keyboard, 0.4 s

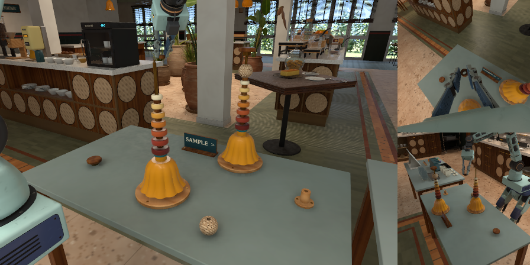R -125 65 895, -27 69 67, 92 -1 39, 20. Base. Camera 524, 0 38 93, 100 0 0

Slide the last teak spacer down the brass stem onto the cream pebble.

> d6 r27 s98 q20 x10
